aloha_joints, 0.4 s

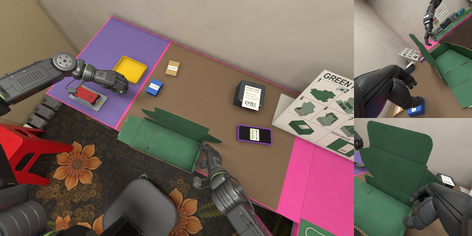R joints 100 41 -112 114 63 -34 78, 494 -18 933, -15 41 -90, 94 35 0, 35, tips 13 16 104, 18 63 105, 3 64 105, -11 64 102, -23 65 92. L joints 109 83 -121 87 154 -53 -83, 494 390 955, 21 -32 -93, -50 78 -38, 26, tips 12 -20 105, 18 -59 106, 3 -59 105, -11 -59 103, -23 -61 92. Torso joints 681. Base. Camera 390 22 1556, 26 18 -95, 64 -77 2
[1.896, 1.455, -2.116, 1.519, 2.683, -0.926, -1.448, 0.33, 0.012, -0.020, 0.105, 0.018, -0.059, 0.106, 0.003, -0.059, 0.105, -0.011, -0.059, 0.103, -0.023, -0.061, 0.092, 1.737, 0.716, -1.947, 1.995, 1.106, -0.595, 1.353, 0.43, 0.013, 0.016, 0.104, 0.018, 0.063, 0.105, 0.003, 0.064, 0.105, -0.011, 0.064, 0.102, -0.023, 0.065, 0.092, 0.681, 0.000, 0.000, 0.000]

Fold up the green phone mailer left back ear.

[1.902, 1.463, -2.114, 1.532, 2.672, -0.924, -1.439, 0.33, 0.012, -0.020, 0.105, 0.017, -0.058, 0.105, 0.004, -0.059, 0.105, -0.010, -0.059, 0.102, -0.023, -0.061, 0.092, 1.738, 0.723, -1.946, 2.005, 1.100, -0.596, 1.357, 0.43, 0.013, 0.016, 0.104, 0.018, 0.063, 0.105, 0.003, 0.063, 0.105, -0.011, 0.064, 0.102, -0.023, 0.066, 0.092, 0.681, -0.009, -0.015, 0.072]
